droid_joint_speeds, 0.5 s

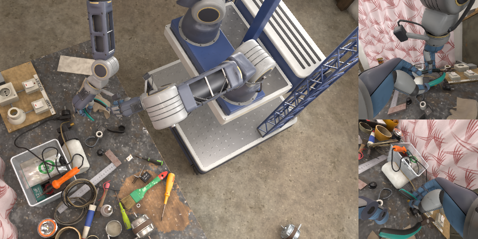R joints 32 64 46 117 38 -36 -64, 709 -61 159, -1 9 -100, 100 10 0, 7, tips 12 27 104, 17 47 105, 3 46 105, -10 44 102. L joints 9 74 27 138 -6 -99 14, 616 -33 180, 52 -56 -64, -85 -35 -39, 15, tips 13 -20 104, 13 -59 105, 6 -36 62, -8 -34 55. Torso joints 310. Camera 847 471 1381, -32 -26 -91, -85 49 16

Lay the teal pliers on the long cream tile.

[0.15, -0.02, -0.03, 0.06, -0.17, 0.14, -0.05, 1.00, 0.003, 0.001, 0.000, 0.000, 0.000, 0.000, 0.000, 0.000, 0.000, 0.000, 0.000, 0.000, 0.24, -0.20, -0.04, 0.18, 0.05, -0.02, 0.10, 0.80, 0.000, 0.000, 0.000, 0.000, 0.000, 0.000, 0.000, 0.000, 0.000, 0.000, 0.000, 0.000, 0.000]
